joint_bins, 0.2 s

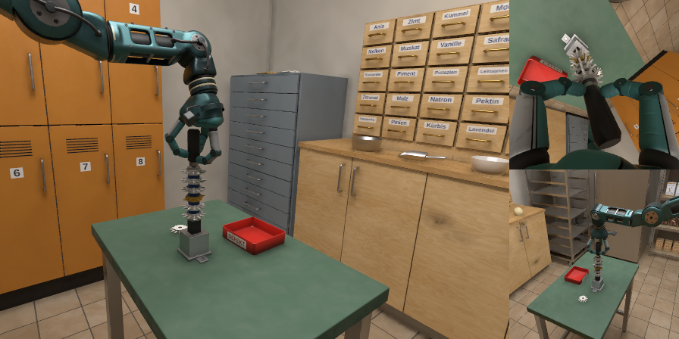R joints -2 53 39 -23 -87 -104, 637 17 243, -9 28 -96, -26 92 29, 24, tips 0 -23 136, 16 9 135, -17 10 135. Torso joints 812. Base. Camera 324 -637 391, 59 77 -23, 80 -60 4

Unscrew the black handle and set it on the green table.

128 128 127 143 156 48 16 128 127 128 129 128 129 127 128 129 128 128 128 128
